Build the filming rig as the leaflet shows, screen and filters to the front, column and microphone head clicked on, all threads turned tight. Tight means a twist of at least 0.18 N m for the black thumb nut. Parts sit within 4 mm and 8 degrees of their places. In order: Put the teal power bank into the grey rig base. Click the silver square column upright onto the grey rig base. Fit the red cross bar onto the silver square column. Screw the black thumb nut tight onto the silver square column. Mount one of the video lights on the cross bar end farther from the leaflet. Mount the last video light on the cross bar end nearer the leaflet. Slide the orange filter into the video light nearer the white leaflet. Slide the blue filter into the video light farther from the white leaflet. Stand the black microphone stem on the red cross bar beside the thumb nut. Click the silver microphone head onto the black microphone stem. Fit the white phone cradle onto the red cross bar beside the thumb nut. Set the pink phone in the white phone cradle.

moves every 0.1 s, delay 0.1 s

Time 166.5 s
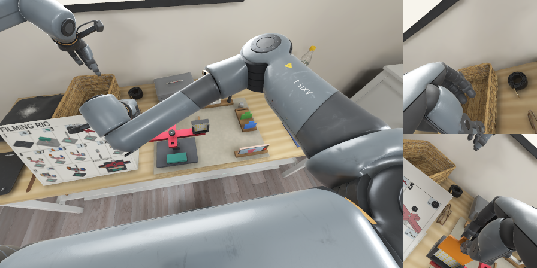C558 R437607330495600507479492597000t517540623i524555625m506554624r486543556e533547324 L398585379500600501564500423040t517482623i526425624m506425625r487460567e386529275 E490558

R500501500
R500502499
R500502499
R500502500
hold
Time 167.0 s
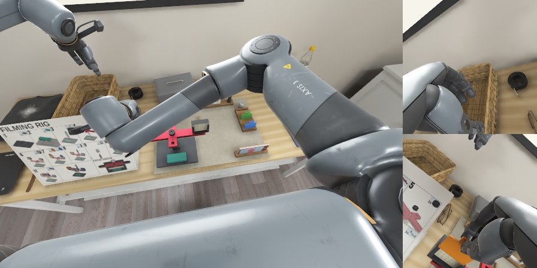C558 R437608330495600507479492597000t517540623i524555625m506554624r486543556e533547324 L398585379500600501564500423040t517482623i526425624m506425625r487460567e386529275 E490558

hold
hold
R500504500
R500508500
R500510500
R500511500
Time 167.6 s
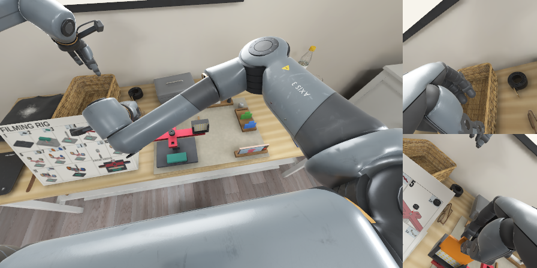C558 R437609331495600508479492597000t517540623i524555625m506554624r486543556e532548324 L398585379500600501564500423040t517482623i526425624m506425625r487460567e386529275 E490558

R500511500
R500511500e498502499
R500511500e498503499
R500512500e500503500
R500512499
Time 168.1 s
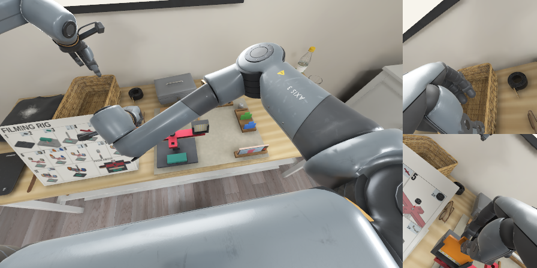C558 R437615331495600508479492597000t517540623i524555625m506554624r486543556e532550323 L398586379500600501564500423040t517482623i526425624m506425625r487460567e386528275 E490558

R500510500t503523490i499485494m500489495
R500508500
R500507500
hold
hold
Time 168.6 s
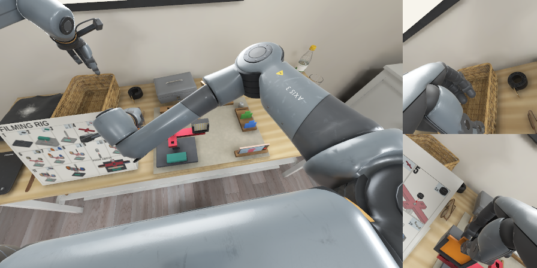C558 R437617331495600508479492597000t517540623i524555625m506554625r486543556e531550323 L398584379500600501564501423040t517482623i526425624m506425625r487460567e386528275 E490558

hold
R500500500t502512496i499493497m500495498
Rt500501500i500500501m500499500
R500499500t500499500i500501500m500501500
Rt500499500i500501500m500502500
Rt500499499i500502499m500502499
R499498499t500498499i500503499m500503499
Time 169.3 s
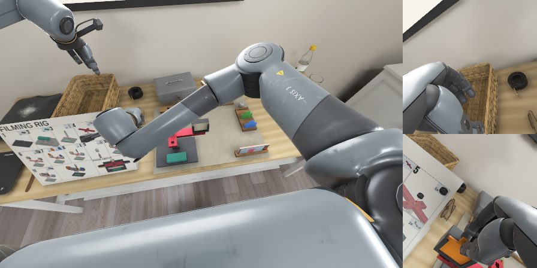C558 R437617331495600507479492597002t517537624i524556625m506556625r486543556e532550323 L398584379500600501564500423040t517482623i526425624m506425625r487460567e386528275 E490558

R500491499t500491500i501509500m500508500r500498504
R501483500t500488500i501511500m500511500r500497506
R504477501t500491500r500498507
R510474503t500495500i500504500r500499506
R527481508r500500504e528486507
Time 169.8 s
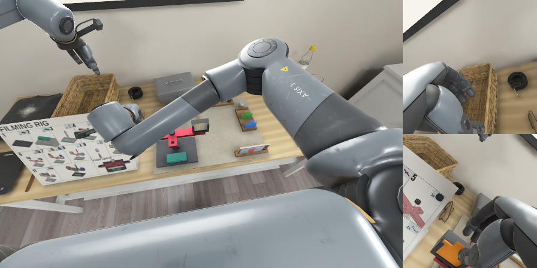C558 R437612330495600507479492597020t517528623i525566625m506565624r487541561e533548324 L398584379500600501564500423040t517482623i526425624m506425625r487460567e386528275 E490558

R543491513499500500500r500500503e544489508
R550500515498501499500e549496506
R551505515e549497501
R550507514e551497498
R548506514499500499500e548495493
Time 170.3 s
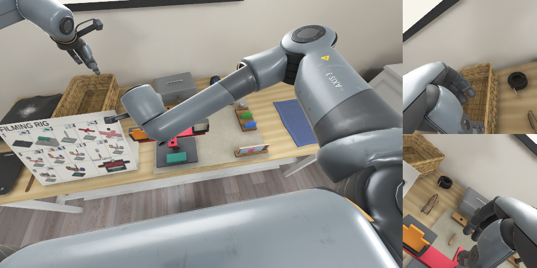C558 R457606336495600506480493598026t517525623i525568625m506568624r487540566e555544326 L398584379500600501564500423040t517482623i526425624m506425625r487460567e386528275 E490558

R549506515498501499500
R550506515
R550506515499501499500
R550506514e544493478
R549506514499500499500e543492475
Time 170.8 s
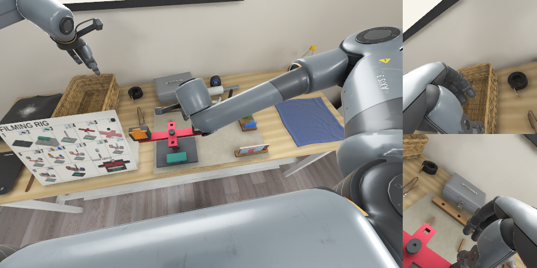C558 R487610345497600504481495598026t517525623i525568625m506568624r487540566e583542319 L398584379500600501564500423040t517482623i526425624m506425625r487460567e386528275 E490558

R549506515498500499500e540492472
R549506515498501499500e536492471
R550507515e531492470
R549506515499501499500e528490470
R549506514e523492470
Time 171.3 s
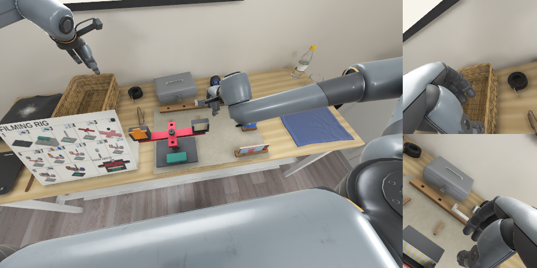C558 R512613352498600502481498598026t517525623i525568625m506568624r487540566e604537303 L398584379500600501564500423040t517482623i526425624m506425625r487460567e386528275 E490558

R549505515499500499500e521491470
R550506515499501499500e516491473
R549506515499501500500
R549508514499500500500
R548512514499501499500
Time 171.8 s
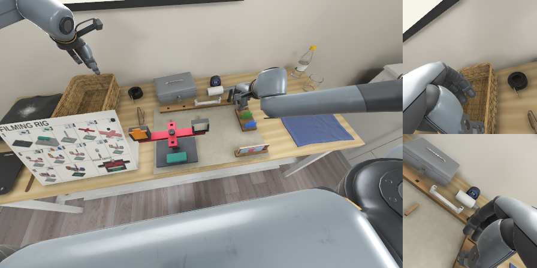C558 R542616361499600499482500598026t517525623i525568625m506568624r487540566e615532288 L398584379500600501564500423040t517482623i526425624m506425625r487460567e386528275 E490558

R546517514499501499500
R538527512
R528538508499500500500
R515544504
R505544502
